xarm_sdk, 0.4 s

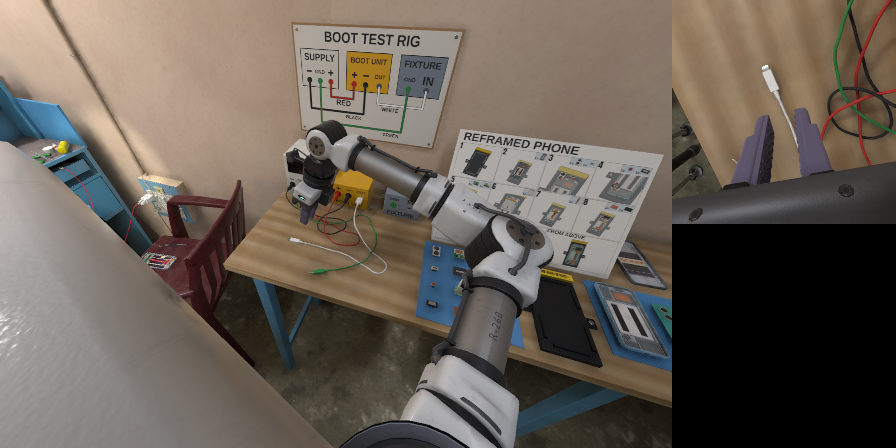R 599 416 99, -8 26 -96, 99 15 -4, 20. Base. Camera 236 50 543, 59 44 -68, 60 -80 0
arm.set_servo_cartesian([599.2, 416.2, 98.5, -177.8, -15.3, 98.3])
arm.set_gripper_position(156)
base.move(0.0, 0.0, 0.0)

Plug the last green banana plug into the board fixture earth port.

arm.set_servo_cartesian([548.6, 336.7, 77.4, -177.6, -25.4, 132.6])
base.move(0.1, 0.1, 0.0)
